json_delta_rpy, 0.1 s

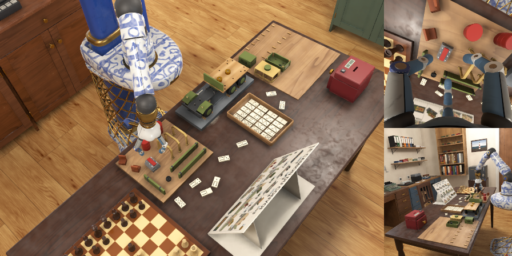R 416 -308 128, -3 -9 -100, 17 98 -9, 67, tips 0 -42 147, 36 21 147, -36 21 147. Base. Camera 1156 -804 1398, -42 42 -80, 76 65 -6

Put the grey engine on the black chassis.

{"arm": {"position": {"x": 0.5, "y": -8.0, "z": -9.1}, "rotation": {"roll": -0.1, "pitch": 0.1, "yaw": 0.9}, "grip": 0.48}}
